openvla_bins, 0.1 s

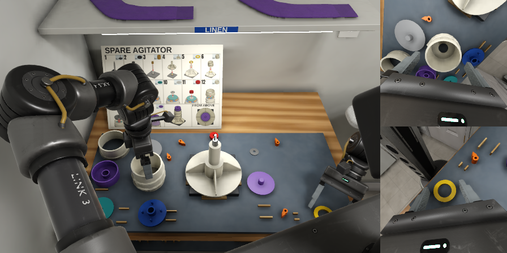R 381 242 838, -46 88 11, -76 -46 46, 73. L -130 94 872, 2 69 72, 25 70 -67, 110. Base. Camera 814, -2 -69 -73

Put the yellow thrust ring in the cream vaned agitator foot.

128 128 128 128 129 129 168 128 128 128 128 128 128 254 128 128 128
